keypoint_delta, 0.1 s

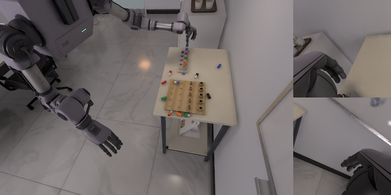R -234 641 297, 0 100 0, 88 0 -47, 96, tips 15 -12 123, 26 105 124, 5 106 125, -16 106 122, -40 102 103. L 277 700 1136, -1 100 -1, -75 -1 -66, 48, tips 14 -15 124, 23 -77 126, 5 -78 125, -11 -40 66, -27 -38 59. Base. Camera 849, -8 77 63, 100 10 0

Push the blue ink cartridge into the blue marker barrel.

R498500499500499500500500500 L493531496508501507500499501t502498501i500501500m500500500r500500500l500500500 B500500500
